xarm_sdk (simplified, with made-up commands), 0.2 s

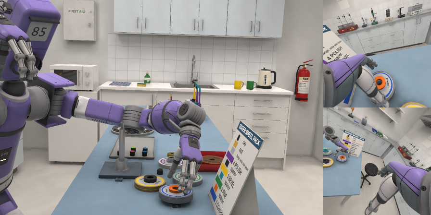R 370 -198 364, 0 0 -100, 100 0 0, 96, tips 15 -12 123, 21 106 124, 4 106 125, -13 107 122. L 642 118 57, -22 -25 -94, -71 71 -2, 96, tips 15 13 123, 24 -106 124, 6 -106 126, -10 -40 66. Base. Camera 1038 -720 427, -47 87 -17, 88 48 3
right.set_servo_cartesian([370.2, -197.9, 363.7, 180.0, 0.0, 90.0])
right.set_gripper_position(850)
right.move_thumb(14.9, -12.0, 123.1)
right.move_index(21.1, 105.6, 124.2)
right.move_middle(3.9, 106.3, 125.3)
right.move_ring(-12.5, 106.7, 121.6)
left.set_servo_cartesian([641.8, 117.9, 56.7, -178.6, -19.6, -135.4])
left.set_gripper_position(850)
left.move_thumb(15.2, 12.6, 122.8)
left.move_index(24.1, -105.8, 123.9)
left.move_middle(6.3, -105.7, 125.6)
left.move_ring(-9.8, -40.4, 66.0)
base.move(0.0, 0.0, 0.0)

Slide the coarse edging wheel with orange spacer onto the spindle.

right.set_servo_cartesian([370.4, -197.8, 363.8, 179.9, 0.0, 90.0])
left.set_servo_cartesian([642.4, 118.6, 40.2, -178.6, -19.6, -135.4])
left.move_thumb(15.3, 12.5, 122.9)
left.move_index(24.0, -105.9, 123.8)
left.move_middle(6.3, -105.4, 125.6)
left.move_ring(-9.8, -40.2, 65.5)
base.move(-0.1, -0.2, 0.0)
